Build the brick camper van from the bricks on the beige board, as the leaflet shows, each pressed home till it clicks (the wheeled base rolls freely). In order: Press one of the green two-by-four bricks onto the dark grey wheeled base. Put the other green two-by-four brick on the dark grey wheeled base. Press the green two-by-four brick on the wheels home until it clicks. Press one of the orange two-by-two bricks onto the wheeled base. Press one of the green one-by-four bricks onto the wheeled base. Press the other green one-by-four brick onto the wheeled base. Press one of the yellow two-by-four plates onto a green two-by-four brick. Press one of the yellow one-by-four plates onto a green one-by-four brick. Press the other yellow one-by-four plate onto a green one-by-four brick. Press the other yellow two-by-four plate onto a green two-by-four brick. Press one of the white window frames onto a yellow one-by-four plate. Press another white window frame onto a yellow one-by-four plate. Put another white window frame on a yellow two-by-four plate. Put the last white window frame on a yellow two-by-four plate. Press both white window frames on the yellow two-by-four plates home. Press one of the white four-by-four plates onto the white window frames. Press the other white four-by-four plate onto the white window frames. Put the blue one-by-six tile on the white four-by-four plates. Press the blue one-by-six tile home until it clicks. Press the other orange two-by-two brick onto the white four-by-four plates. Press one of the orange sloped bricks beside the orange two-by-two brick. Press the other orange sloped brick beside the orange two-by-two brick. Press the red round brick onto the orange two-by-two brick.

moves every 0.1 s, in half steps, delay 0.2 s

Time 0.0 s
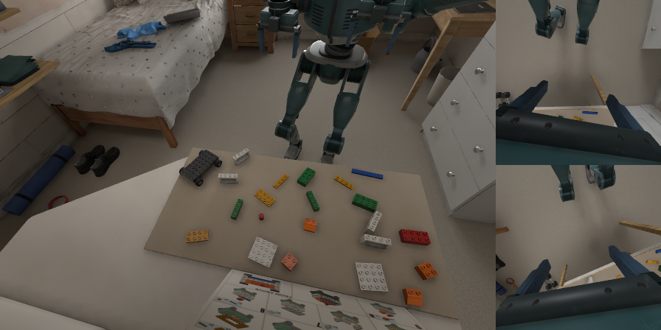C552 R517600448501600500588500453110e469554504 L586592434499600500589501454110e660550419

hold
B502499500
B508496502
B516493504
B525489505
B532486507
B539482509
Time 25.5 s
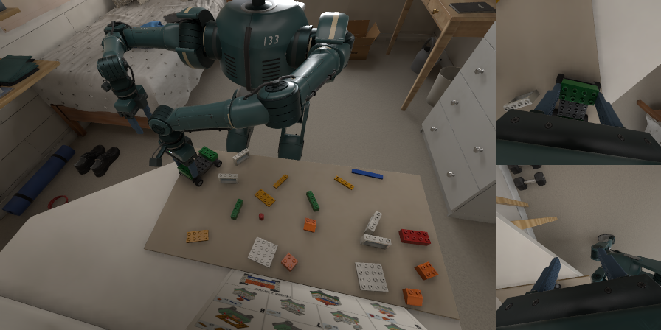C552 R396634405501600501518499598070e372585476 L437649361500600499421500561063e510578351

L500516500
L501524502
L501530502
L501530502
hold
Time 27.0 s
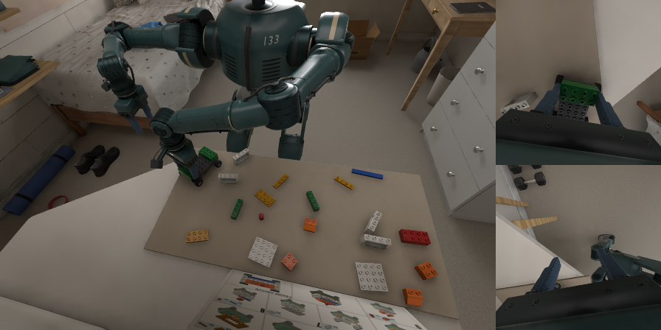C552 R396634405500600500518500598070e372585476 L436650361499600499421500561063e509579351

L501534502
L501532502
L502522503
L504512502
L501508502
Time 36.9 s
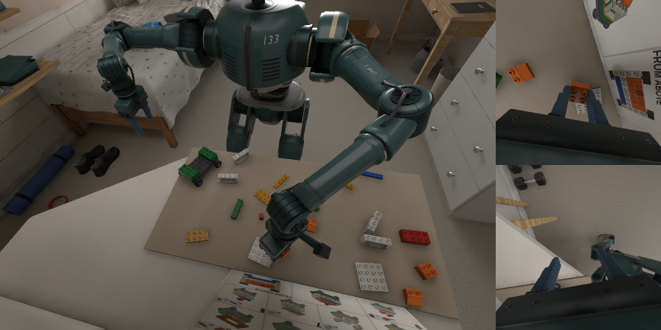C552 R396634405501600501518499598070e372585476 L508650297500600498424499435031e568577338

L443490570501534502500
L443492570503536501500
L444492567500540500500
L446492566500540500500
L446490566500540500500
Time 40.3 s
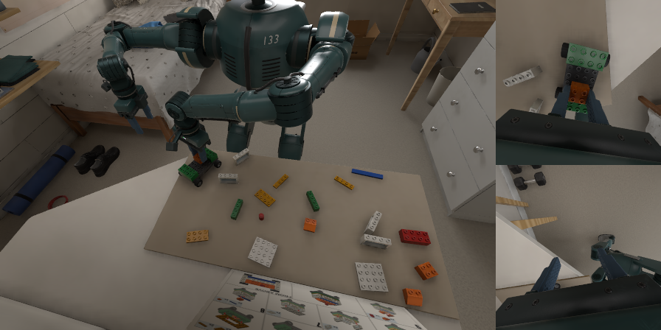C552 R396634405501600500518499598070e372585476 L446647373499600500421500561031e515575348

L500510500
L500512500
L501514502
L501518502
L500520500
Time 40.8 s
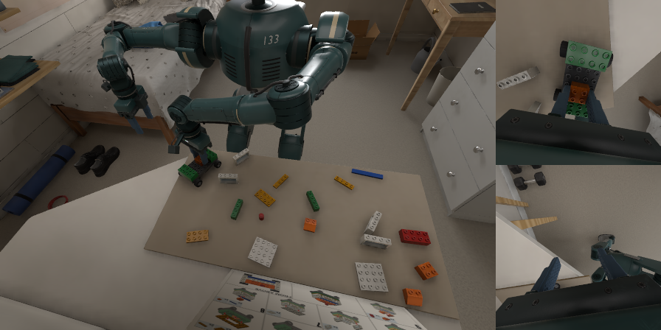C552 R396634405501600500518499598070e372585476 L446650373499600499421500561031e515576348

hold
L501516502
L501510502
L501504502
hold
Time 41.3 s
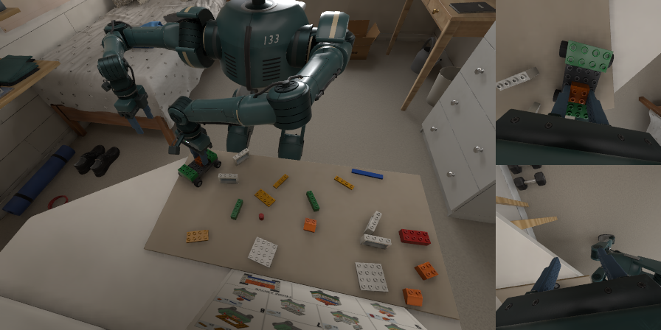C552 R396634405500600500518499598070e372585476 L446651373499600499421500561031e514577348

L501502502
hold
hold
L500502500500500500510
hold
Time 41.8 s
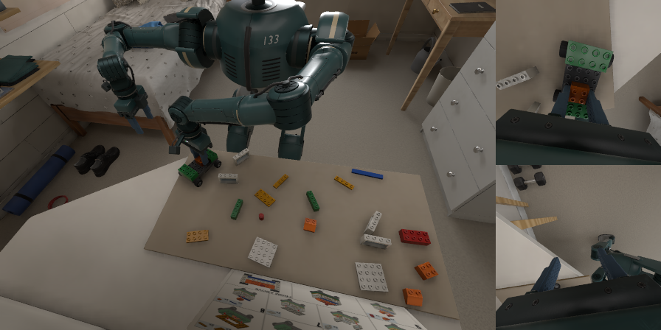C552 R396634405501600501518499598070e372585476 L446651373499600499421500561031e515577348

hold
hold
L500498500
L500488500
L502476499
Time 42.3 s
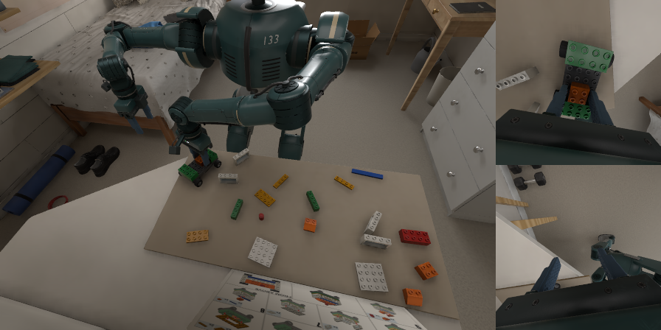C552 R396634405501600500518499598070e372585476 L446651373499600499421500561041e514577348

L505462493
L511454482500498500500
L528466456500494500500
L544488433500490500500
L551504420500486500500
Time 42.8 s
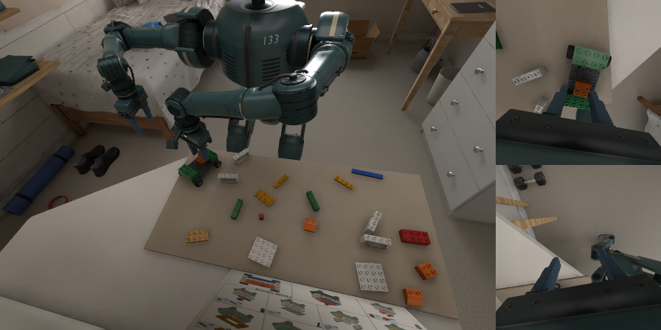C552 R396634405501600500518499598070e372585476 L448642371499600499420500560041e517573347

L551512420499484498500
L552516422499484498500
L552516422500482500500
L552514422500482500500
L550516423500484500500
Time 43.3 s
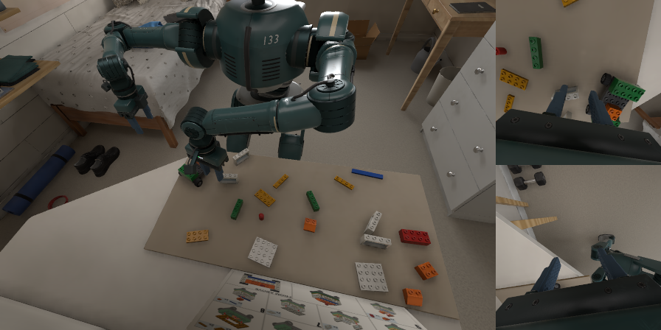C552 R396634405501600500518499598070e372585476 L462644349499600499412500548041e533573340

L545518430500486500500
L540516438500490500500
L530516453499494498500
L520518467499496498500
L512516481
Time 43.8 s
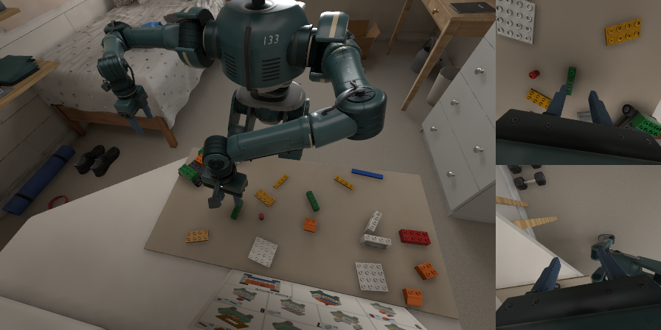C552 R396634405501600500518499598070e372585476 L474648330499600499407499536041e547576337

L506510490
L501504497
hold
hold
hold
L500512500
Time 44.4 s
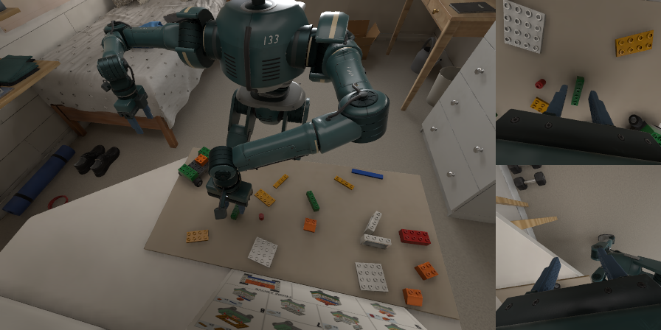C552 R396634405501600500518499598070e372585476 L477651326500600499406500535041e549577337

L500524500500498500500
L498530501
L497528499500500500487
L499520498
L502512499
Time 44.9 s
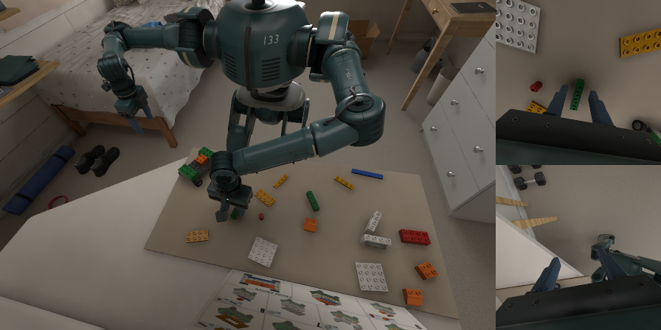C552 R396634405501600501518499598070e372585476 L476656326500600499406500535041e548580337

hold
L500502500
L500502500500500500472
hold
hold
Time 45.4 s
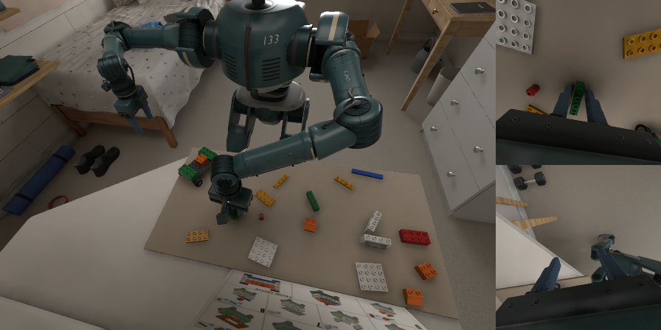C552 R396634405501600500518499598070e372585476 L477658326500600499406500535024e548581337

hold
hold
hold
L498488501
L496474505e498476501
L488462516500502500500e494474501
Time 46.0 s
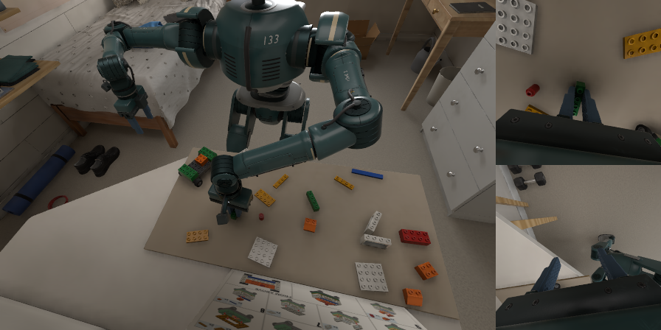C552 R396634405501600501518499598070e372585476 L477658326500600499406500535015e548582337

L477456527500504500500e483476503
L461456545500508500500
L448460562500514500500
L443470570500518500500
L442480572500520500500
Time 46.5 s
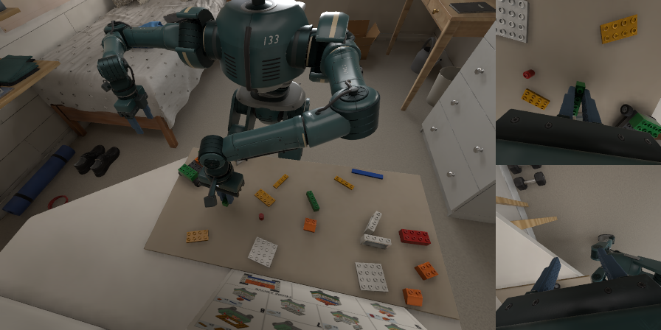C552 R396634405501600501518499598070e372585476 L470647334500600499408500539015e544575338

L441484573502520499500
L441486571502518499500
L447488565500516500500
L452492557501514502500
L463498544501508502500
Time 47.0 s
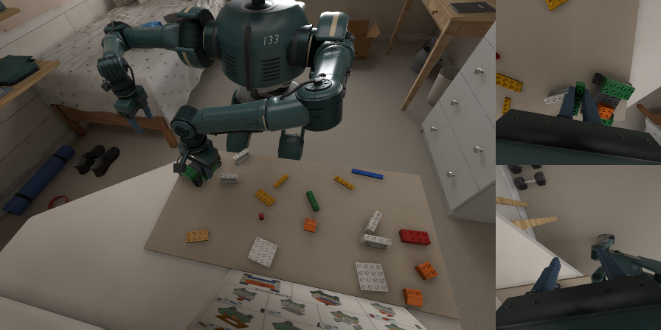C552 R396634405501600501518499598070e372585476 L454642354500600499417501555015e528573342

L473504534500504500500
L484508521500504500500
L492508509
hold
L500502500
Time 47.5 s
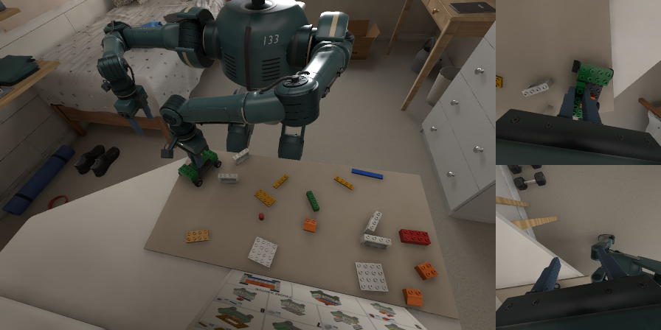C552 R396634405501600501518499598070e372585476 L446643363500600499420501561015e518573346

hold
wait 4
L502504499494500506500
L503510498489500509500
L503512498492498507500
L500510500
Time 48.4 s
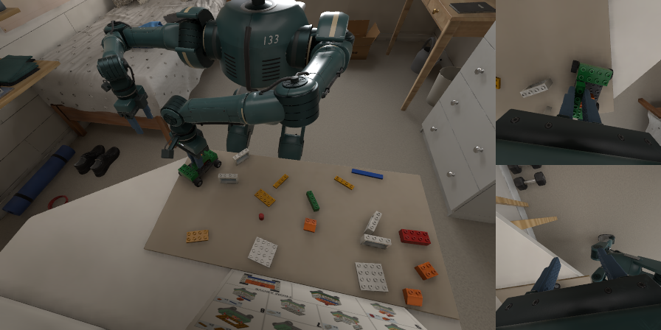C552 R396634405501600501518499598070e372585476 L446643363498600498420500561015e518573346

L501506502
L502502503
L502502503
L501502502502500499500
L501504502502500496500
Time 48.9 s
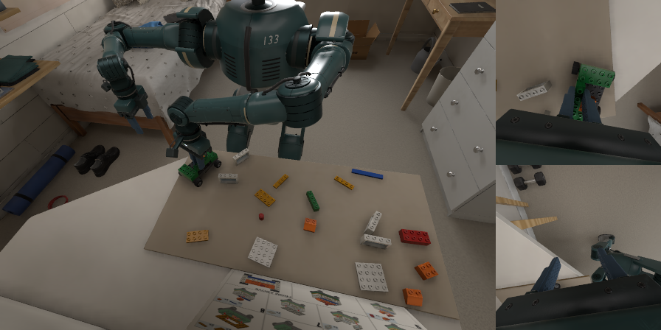C552 R396634405501600500518499598070e372585476 L447646364495600494420500560015e519573346

L499506503502500496500
L498506501503502498500
L500504500
L500502500502500499500
hold
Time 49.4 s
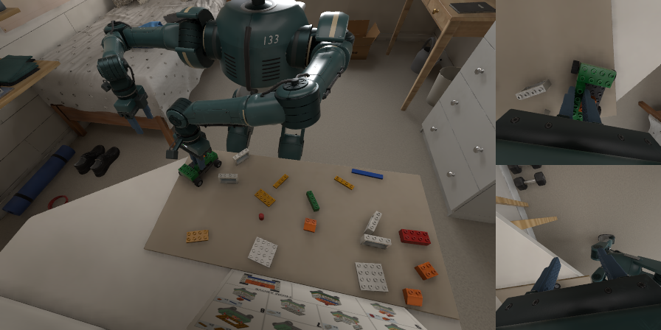C552 R396634405501600500518499598070e372585476 L447647364497600496420500560015e518575346

hold
hold
L500506500
L497512499502498499500
L497512499
L500512500500500500500
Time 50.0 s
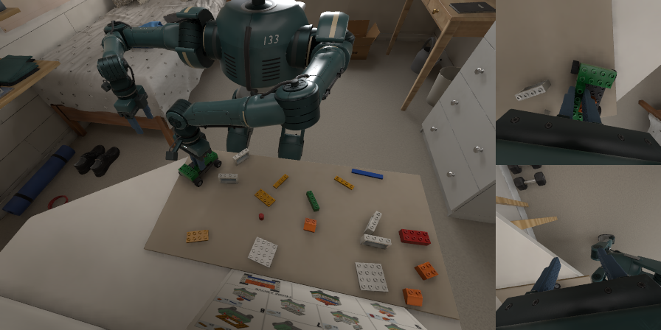C552 R396634405501600500518499598070e372585476 L447648364498600497420500560015e518575346

L500512500498500501500
L500512500498500501500
L500516500
L500518500
L500516500502500499500
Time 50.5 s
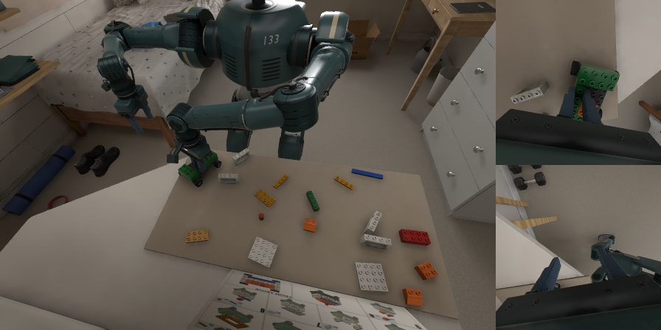C552 R396634405500600500518499598070e372585476 L446650364498600497420500560015e518577346

L500516500503500498500
L501516502505500497500
L501514502
L501508502
L501502502
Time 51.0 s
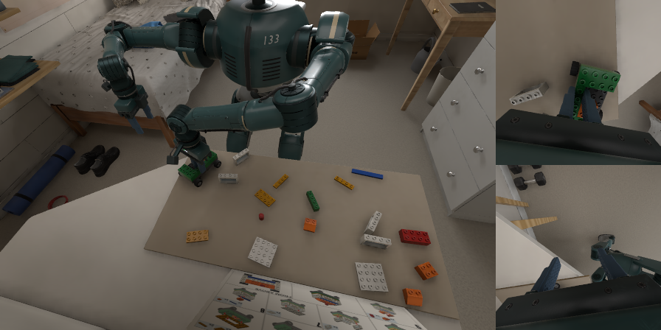C552 R396634405500600500518500598070e372585476 L446651364499600498420500560015e517578346

hold
hold
hold
hold
L501502502500500500510
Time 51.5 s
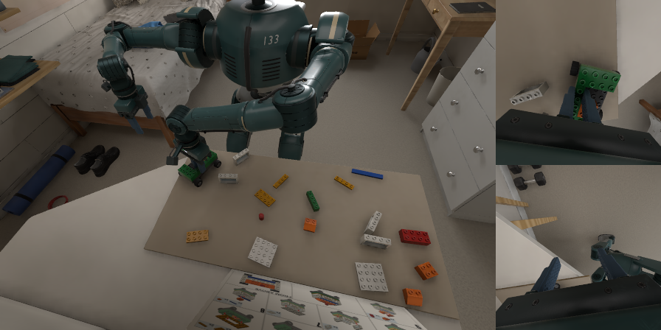C552 R396634405501600501518499598070e372585476 L446651364499600499420500560015e517578346

hold
hold
hold
L500498500
L500486500
